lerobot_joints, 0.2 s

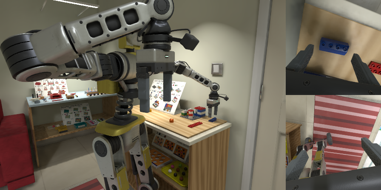R joints 103 75 -79 116 -76 110 -136, 349 -331 350, 0 0 -100, 0 -100 0, 110. L joints 75 82 -107 68 101 -60 -32, 343 603 60, 0 0 -100, -28 -96 0, 78. Torso joints 478. Base. Camera 530 -694 442, -51 84 -18, 86 52 -2
{"right_j1.pos": 103.2, "right_j2.pos": 75.0, "right_j3.pos": -78.8, "right_j4.pos": 116.4, "right_j5.pos": -75.6, "right_j6.pos": 109.7, "right_j7.pos": -135.8, "right_grip.pos": 100, "left_j1.pos": 75.2, "left_j2.pos": 81.9, "left_j3.pos": -107.2, "left_j4.pos": 68.5, "left_j5.pos": 100.5, "left_j6.pos": -59.8, "left_j7.pos": -32.4, "left_grip.pos": 71, "t1.pos": 477.9, "forward.pos": 0.0, "left.pos": 0.0, "turn_left.pos": 0.0}

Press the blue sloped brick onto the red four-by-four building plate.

{"right_j1.pos": 103.2, "right_j2.pos": 75.0, "right_j3.pos": -78.8, "right_j4.pos": 116.4, "right_j5.pos": -75.6, "right_j6.pos": 109.7, "right_j7.pos": -135.7, "right_grip.pos": 100, "left_j1.pos": 74.8, "left_j2.pos": 82.2, "left_j3.pos": -106.6, "left_j4.pos": 68.5, "left_j5.pos": 101.0, "left_j6.pos": -59.6, "left_j7.pos": -22.9, "left_grip.pos": 71, "t1.pos": 477.9, "forward.pos": 0.0, "left.pos": 0.0, "turn_left.pos": 0.0}
